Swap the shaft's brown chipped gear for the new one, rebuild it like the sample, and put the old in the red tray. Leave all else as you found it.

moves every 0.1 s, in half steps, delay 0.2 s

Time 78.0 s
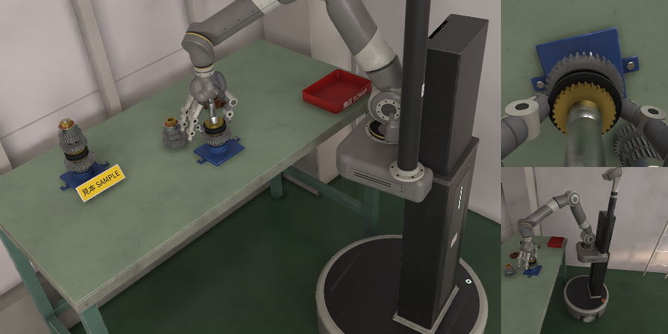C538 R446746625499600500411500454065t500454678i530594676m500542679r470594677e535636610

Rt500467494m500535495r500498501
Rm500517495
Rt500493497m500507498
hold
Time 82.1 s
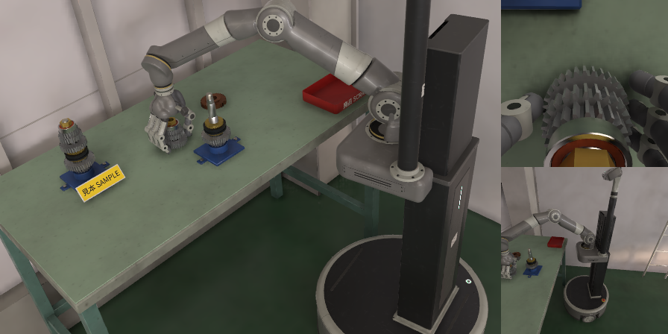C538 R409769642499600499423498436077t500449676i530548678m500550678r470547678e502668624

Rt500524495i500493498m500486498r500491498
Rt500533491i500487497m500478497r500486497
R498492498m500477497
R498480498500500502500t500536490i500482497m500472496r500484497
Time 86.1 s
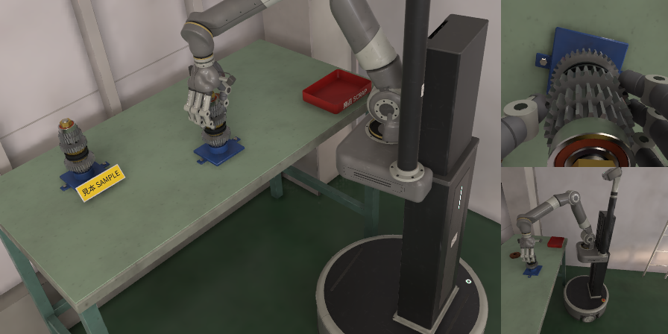C538 R447740626499600498439498421073t500454676i530540678m500550678r470540677e538635612

Rt500523497i500498501m500482499r500500502
Rt500497506i500530504m500503504r500526506
Rt500471506i500566491m500526503r500563494
Rt500454499i500567484m500535499r500575479
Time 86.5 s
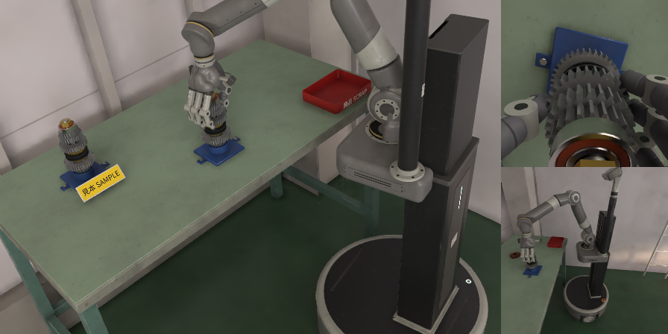C538 R447739626498600498439498421078t500453679i530558682m500554681r470556683e539635612

Rt500460495i500551477m500527497r500553476
Rt500478495i500523486m500517496r500525483
Rt500491497i500513490r500510491
Rt500494498r500505496
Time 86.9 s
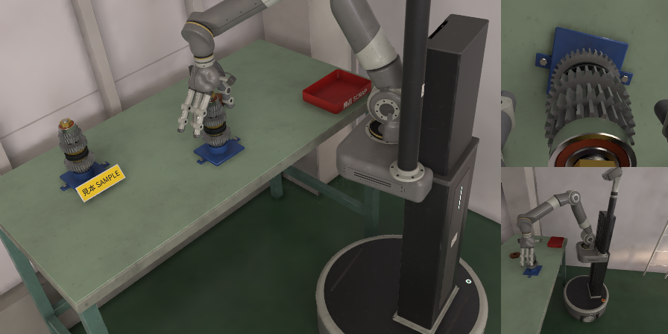C538 R447740626499600499439498421152t500411677i530620661m500588679r470621660e538635612

R500498500t500501499m500497500
R500488500t500510499m500489500
R500474500m500489500
R500460500500496500500t500510499m500490499
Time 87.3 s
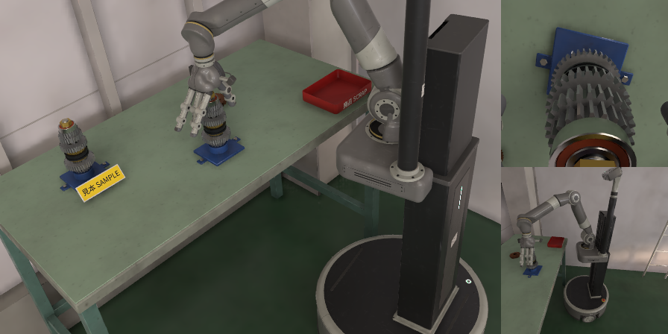C538 R447739626499600499439498421148t500413677i530624657m500585679r470625657e539635612

R500452500500490500500t500508499m500490499
R500462500500480500500t500507500m500490500
R500476500500470500500t500506500m500489500
R498482500500466500500t500507500m500488500
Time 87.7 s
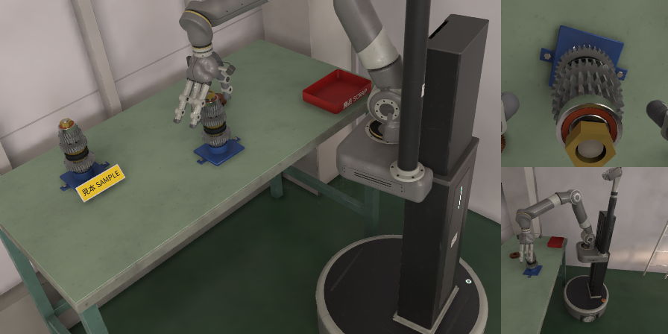C538 R447729626499600499449498414121t500425676i530624657m500569678r470625657e541634611

R500482498502466498500t500507500m500489500
R500482498502466498500t500508500m500488500
R498482498500466500500t500508500m500488500
R498484500500466500500t500509500m500495500
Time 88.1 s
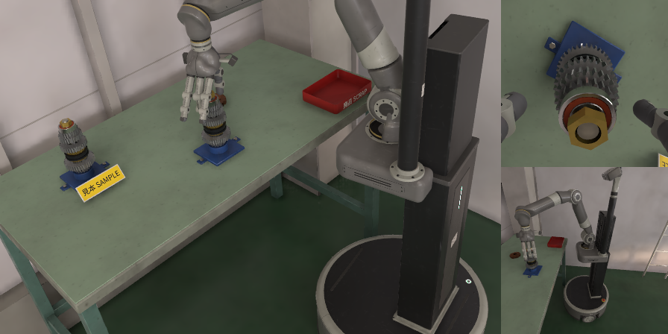C538 R446725625499600499474499403098t500433676i530624657m500555678r470625657e542634611

R500484500500466500500t500509500m500495500
R498482500500466500500t500509500
R498482500500466500500t500509500
R500484498502466498500t500498500
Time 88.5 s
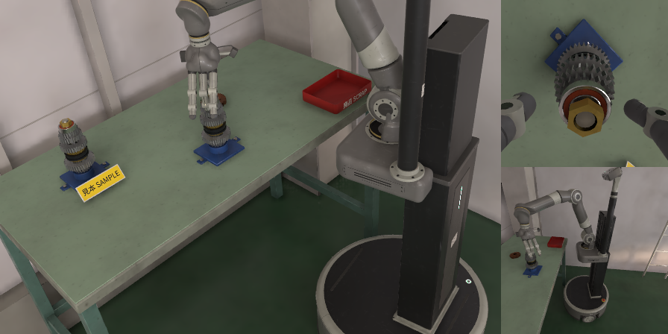C538 R446721625499600499501499400082t500443676i530624657m500549678r470625657e542633612

R500484498502468498500t500507499i500497503m500485498r500498502
R500486500500474500500t500502500i500501500m500499500r500499500
R500490502500482500500t500504499
R500496500500492500500t500506500i500499500m500498500r500501499
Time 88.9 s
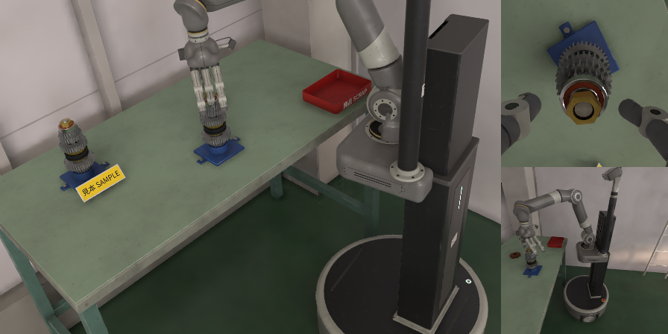C538 R446718625500600500523500403072t500447676i530625657m500542678r470622659e543633612

Rt500516498i500496503m500478495r500500499
Rt500502500i500503497m500503500r500505496
R500500500i500505496
R502500502i500505496r500503497
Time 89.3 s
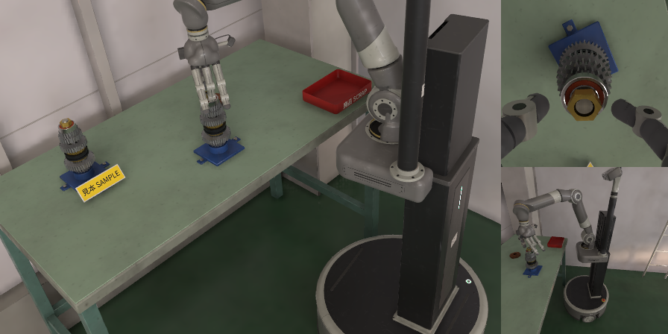C538 R446718625500600500525500403059t500455675i530619662m500538677r470620661e543633612

R508500512i500504496r500504496
R515502528r500504496
R512502543i500502498r500505496
R503502547t500499500i500504496
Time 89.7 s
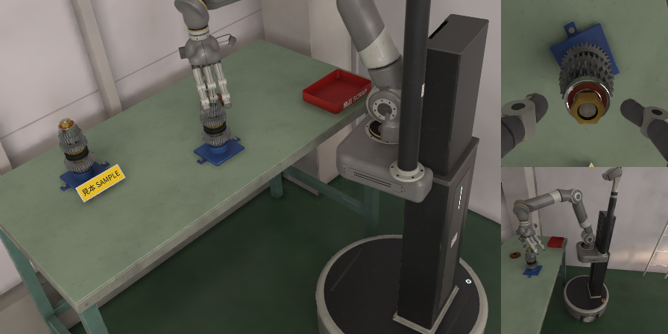C538 R448718628500600500525500403072t500451676i530622660m500547678r470620661e544633612

R483502523r500504496
R468500496r500502498
R457500489i500503497r500501499
R455500499m500493500
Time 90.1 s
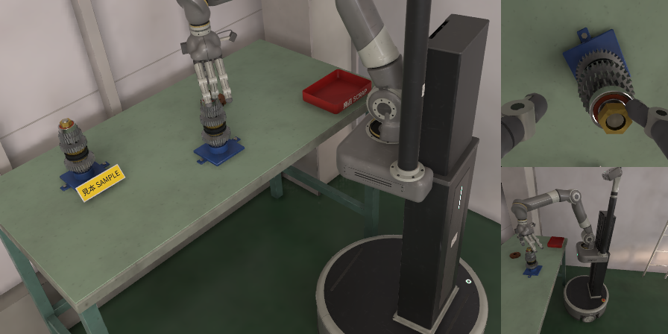C538 R444718632500600499525499403079t500451676i530622660m500553678r470625657e541635615

R463498513m500492500
R473498523m500491499
R490498529i500503497m500491499
R506496532m500492499
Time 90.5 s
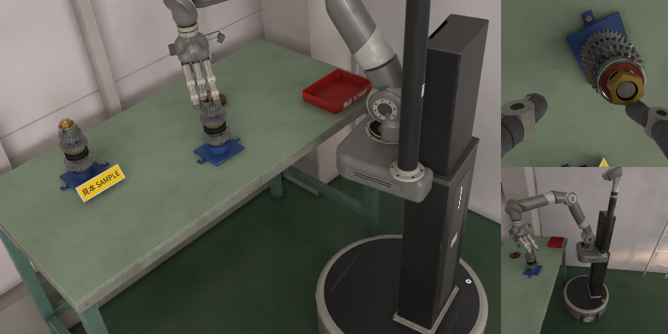C538 R437718635500600500525500403076t500451676i530621660m500550678r470625657e534639618

R523496529m500494500
R536498524i500503497
R545500511m500503501
R545502499i500503497m500506501
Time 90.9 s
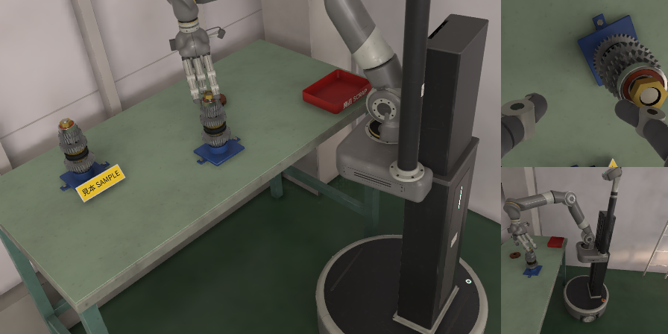C538 R441717641500600500525500403065t500451676i530620662m500539677r470625657e537637619

R537504487i500503497m500508501
R527504477i500506494m500510501
R510504469m500511501
R494502468m500507500
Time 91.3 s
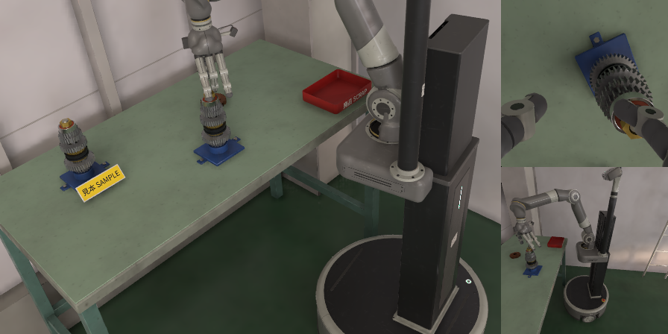C538 R449718639500600500525500403072t500450676i530618663m500546678r470625657e544634616

R477502471m500506500
R464502474
R454502485
R455500499m500496500
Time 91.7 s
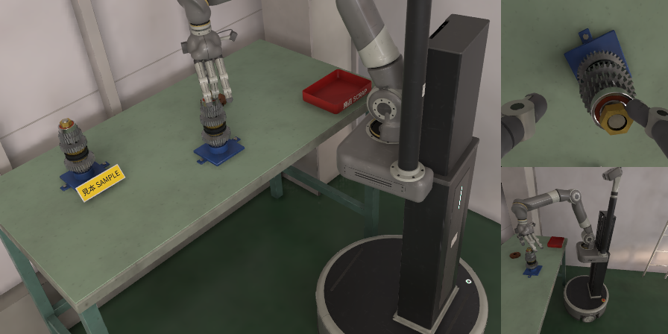C538 R445718633500600500526500403081t500450676i530619662m500554678r470625657e541635615

R463498513m500494500
R475498521m500493500
R490496527m500495500
R506496530
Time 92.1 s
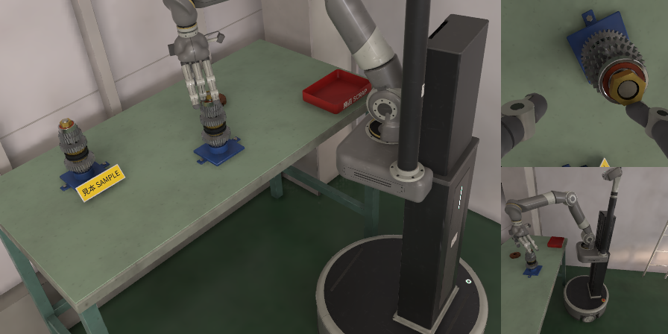C538 R437718635500600500525500403076t500451676i530619662m500550678r470625657e534639618

R523498529m500496500
R538498526m500496500
R550498514
R549502500m500506501
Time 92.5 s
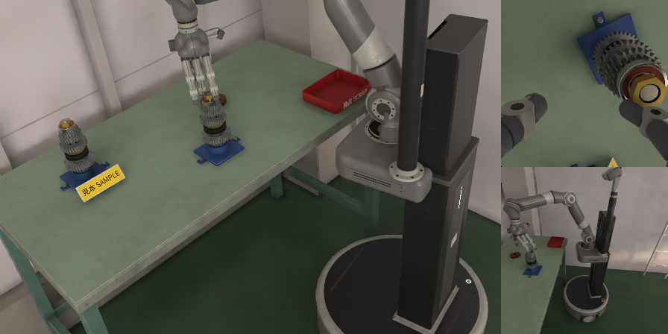C538 R442717642500600500524500403067t500451676i530619662m500541677r470625657e537637619

R538506485m500508501
R527506477m500509501
R512504472m500510500
R495504466m500509500
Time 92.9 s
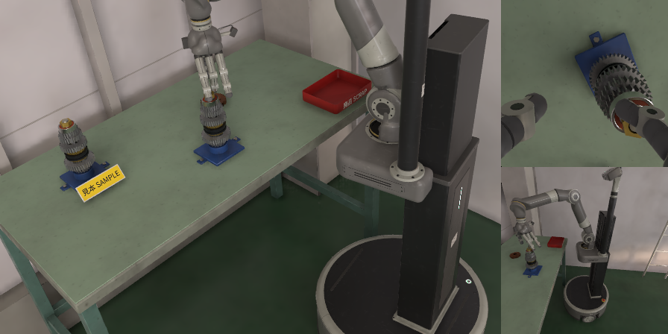C538 R449718640500600500525500403069t500450676i530619662m500543678r470625657e544634616

R476504467m500508500
R463502472
R454502485
R456500497m500496500
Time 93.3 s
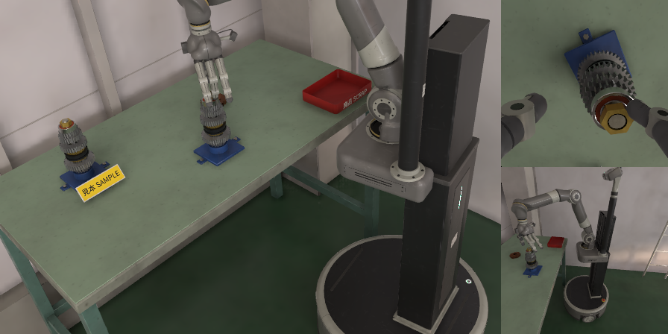C538 R445718633500600500525500403082t500450676i530619662m500556678r470625657e541635615

R465498511m500494500
R476498520m500492500
R491496525m500494500
R507496528
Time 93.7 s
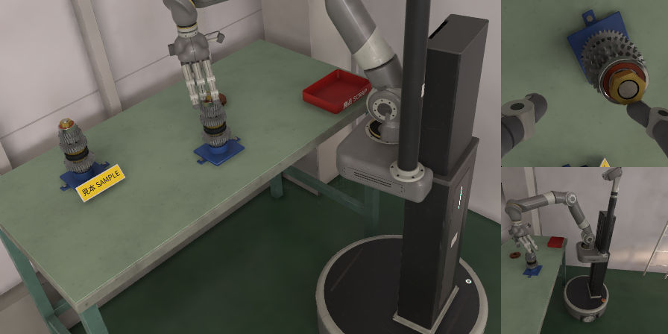C538 R437718635500600500525500403077t500451676i530619662m500551678r470625657e534639618

R523496529m500496500
R538498526m500496500
R552498517
R551500500m500505501
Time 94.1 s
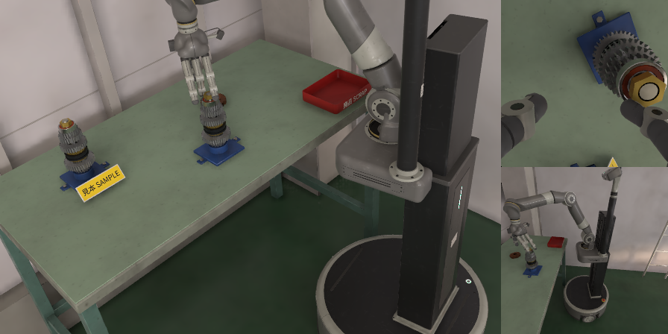C538 R442717641500600500524500403067t500451676i530619662m500541677r470625657e537637619

R538506485m500507501
R527506477m500508501
R510504471m500509501
R495504466m500509500
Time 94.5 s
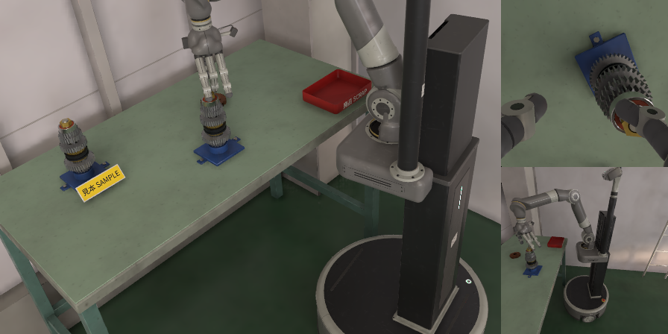C538 R449718639500600500525500403070t500450676i530619662m500543678r470625657e544634616

R477504465m500509500
R463504472
R454500485
R456500497m500496500
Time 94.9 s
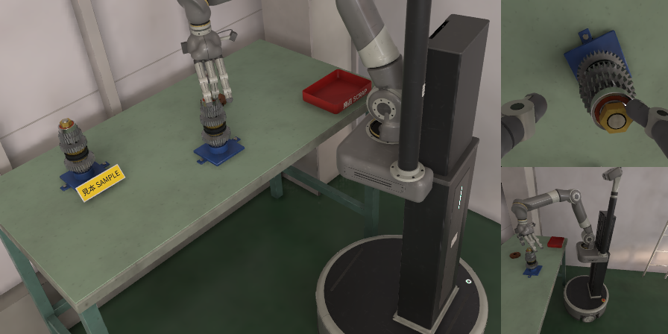C538 R445718633500600500525500403081t500450676i530619662m500555678r470625657e541635615

R465498511m500494500
R476498520m500492500
R491498525
R506498530m500496500
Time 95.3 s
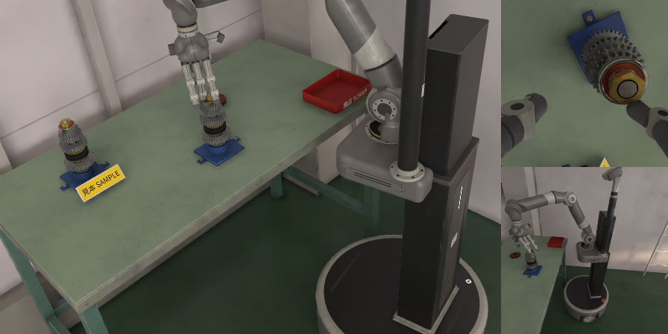C538 R437718635500600500525500403077t500451676i530619662m500551678r470625657e534639618

R522496531m500495500
R538498526m500495500
R550498514
R549500500m500504500
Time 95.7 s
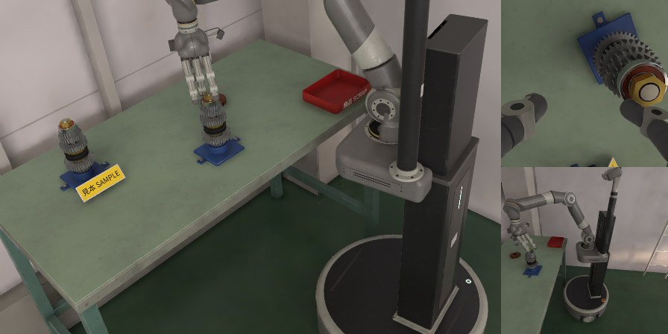C538 R442718642500600500524500403068t500451676i530619662m500542678r470625657e537637619

R538504485m500506501
R530504475m500508501
R522502464m500508501
R514500454m500505500
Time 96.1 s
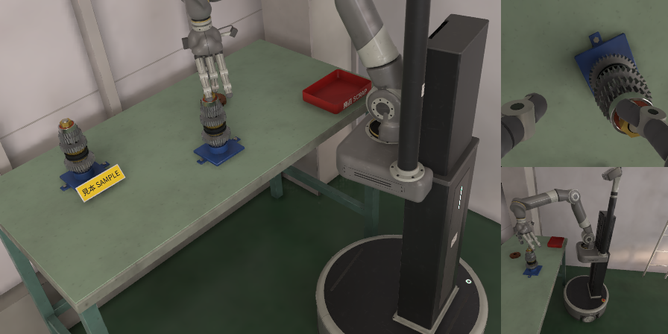C538 R449718639500600500525500403072t500450676i530619662m500545678r470625657e544634616

R492500447m500502500
R474500448m500499500
R478500467
Rm500498500
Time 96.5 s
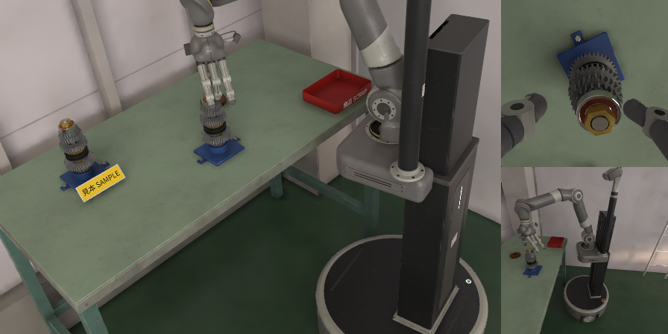C538 R447718627500600500525500403076t500450676i530619662m500549678r470625657e544633613

hold
hold
hold
hold
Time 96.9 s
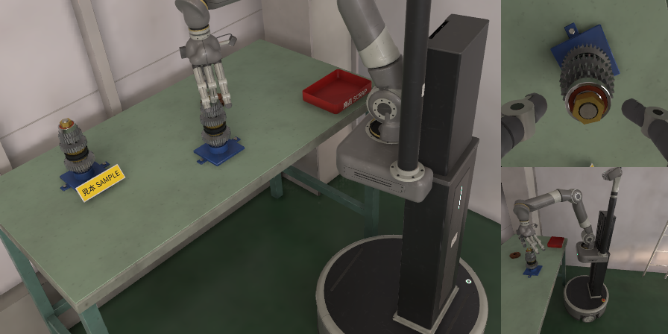C538 R447718627500600500525500403074t500450676i530619662m500548678r470625657e544633613

R504500509
R509502518
R507502536
R501500547
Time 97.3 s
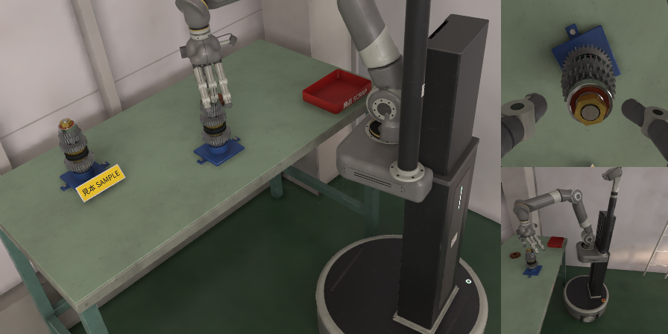C538 R448718628500600500525500403074t500450676i530619662m500548678r470625657e544633613

R483502523
R469502494
R457500489
R453500499m500493499
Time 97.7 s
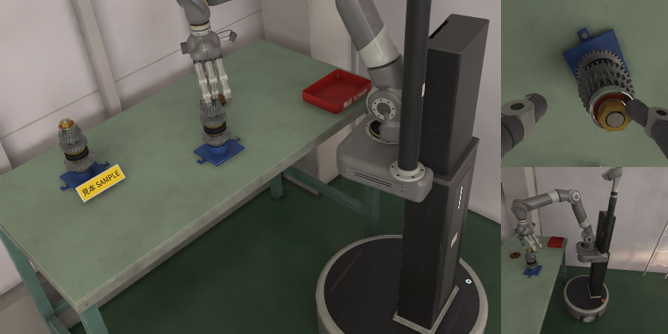C538 R445718633500600499525499403079t500450676i530619662m500553679r470625657e541635616

R463498513m500492499
R473498521m500491499
R490498529m500491499
R506498532
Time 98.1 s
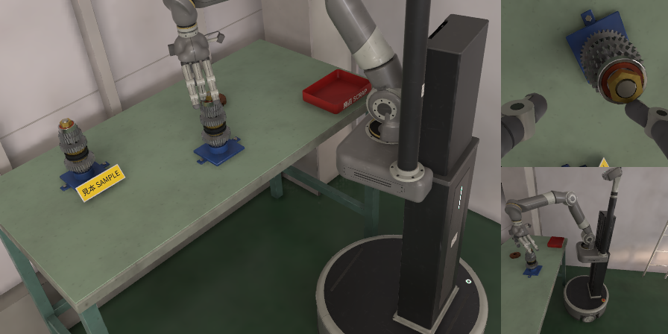C538 R437718635500600500525500403075t500451676i530619662m500549678r470625657e534639618

R521496527m500501500
R534496521m500503501
R545500511m500506501
R545500499m500507501
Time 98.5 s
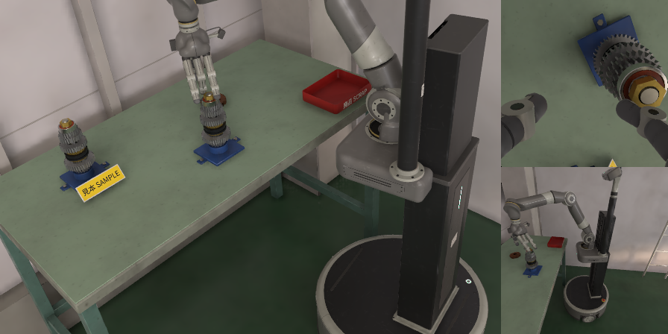C538 R442718642500600500525500403068t500450676i530619662m500542677r470625657e537637619

R538502485m500508501
R528504475m500509501
R522502462m500510501
R514500450m500509501
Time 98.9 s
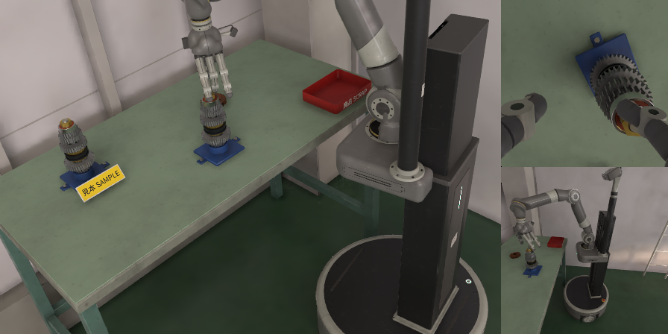C538 R450718638500600500525500403072t500450676i530619662m500546678r470625657e544634616

R493500443m500503500
R474500448m500497500
R478502469
R492500488
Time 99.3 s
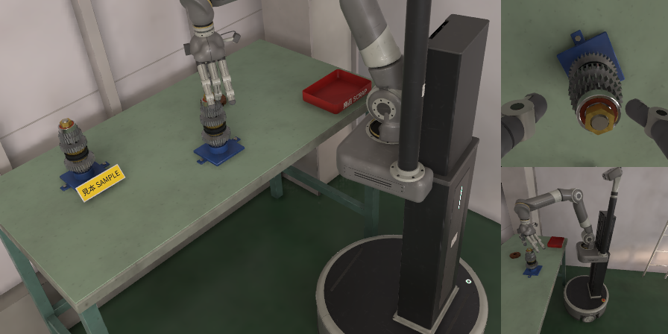C538 R448718628500600500525500403077t500450676i530619662m500551678r470625657e544633613

Rm500498500
hold
Rt500504495m500496497
R500502498t500509489m500488484
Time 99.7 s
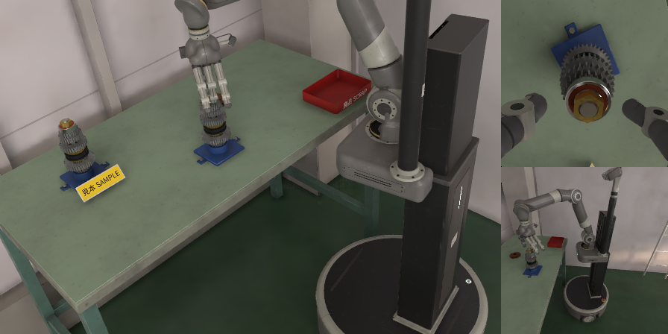C538 R447718627500600500525500403074t500451676i530619662m500548678r470625657e544633613

R499502494500502500500t500512483m500487482
R496502491500504500500t500511487m500490487
R495500493t500507497i500505495m500499502r500499501
R499500496500502500500t500507500i500503498m500489500r500494505
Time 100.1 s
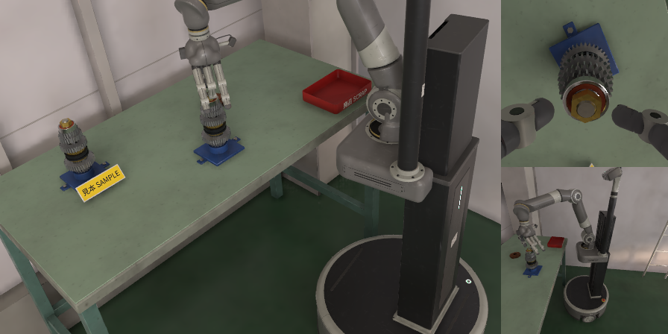C538 R446718625500600500523500403046t500464660i530619662m500533661r470625657e543633613

R500500498t500495503i500506495m500498498r500499500
Rt500497498m500501496r500501499
Rt500498497m500503498
Rt500502497
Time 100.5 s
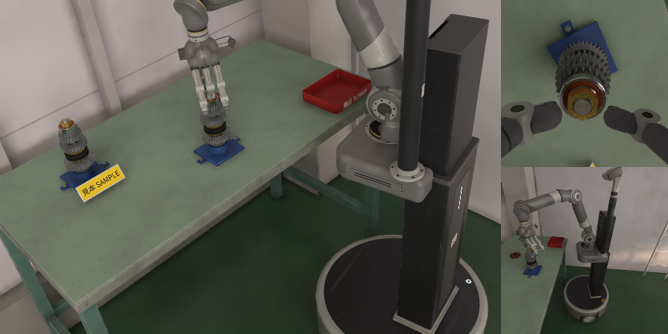C538 R446718625500600500523500403042t500465661i530623658m500530661r470623658e543633613

Rt500505499i500498501m500488495r500497503
Rt500501500i500500499m500500499r500501500
R500506500i500501499m500503501
R500512500t500499500
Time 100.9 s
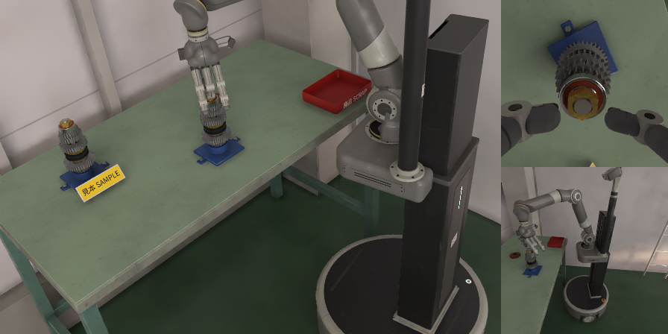C538 R446718625500600500523500403034t500468658i530622659m500525658r470624658e543633613

R500514500
R500516500
R500516500
R500512500
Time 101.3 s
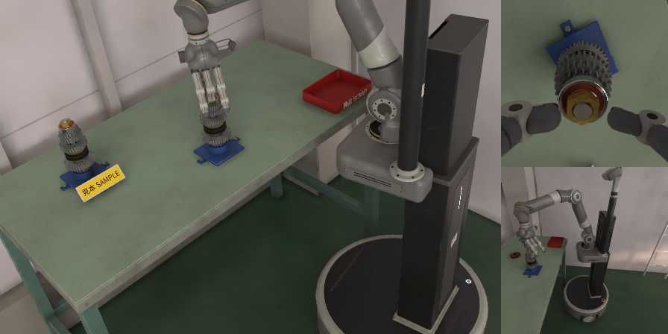C538 R446722625500600500523500403041t500467658i530625657m500531660r470624658e542634613

R500506500
R502502500
hold
hold
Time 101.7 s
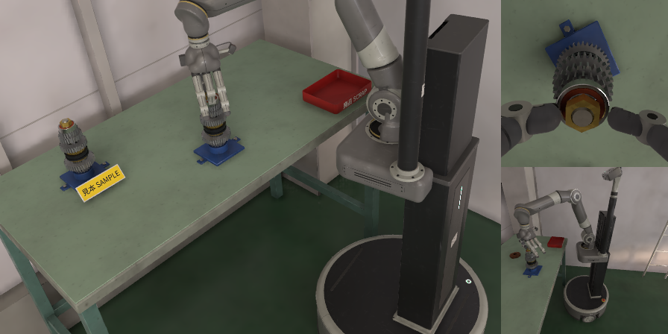C538 R446723625500600500523500403041t500467658i530625657m500531660r470624658e542634613

Rt500506500m500496500
Rt500513500m500488500
Rm500488500
Rt500501499m500498499r500500499
Rt500505495i500495504m500490493r500498502
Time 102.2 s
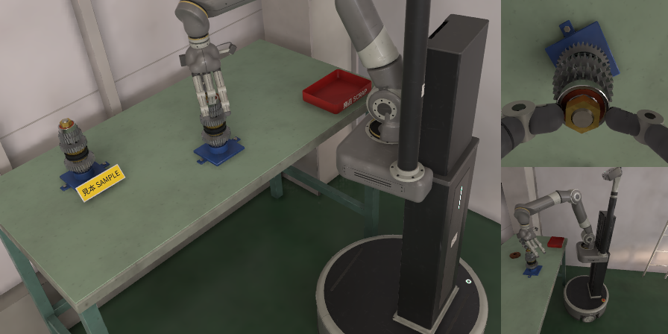C538 R446723625500600500523500403026t500474659i530625657m500523661r470624658e542634613

Rt500513491i500493506m500478485r500495504
R500500498500506500500t500518489i500493506m500473482r500493505
R500498498500536500500t500517491i500492506m500475485r500492506
R500496498500570500500t500520490i500492506m500471484r500492506
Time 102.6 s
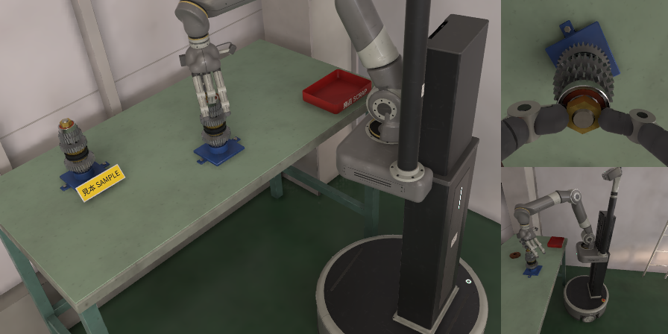C538 R446724625500600500522500402024t500475657i530620661m500522658r470619662e542634613

R500496498500586500500i500492506r500492505
R500498498500588500500i500492505r500492505
R500498498500586500500i500492505r500492505
R500498498500586500500i500493504r500492505
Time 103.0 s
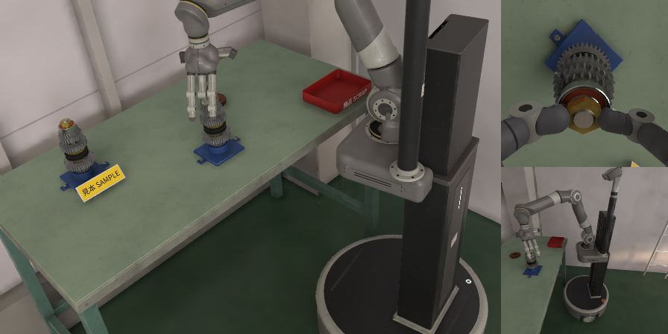C538 R446724625500600500470500405023t500475657i530611668m500521659r470608669e542634612

R500498498500588500500i500493504
R500498498502588500500
R500500498502588500500i500495502m500471482
R500500498500586500500
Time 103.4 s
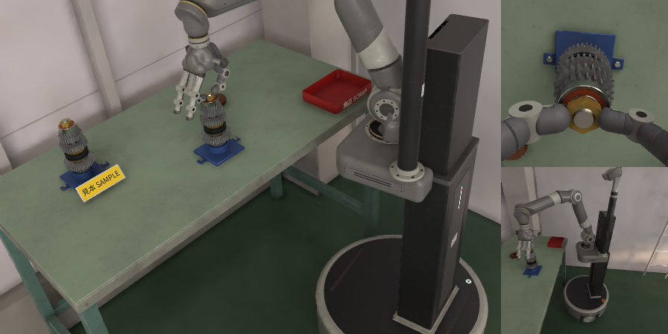C538 R446724625500600500417500443023t500475657i530602673m500522659r470600674e541633610

R501500496500576500500i500497501
R501500496500566500500i500497501
R501500496500562500500
R501500496500562500500
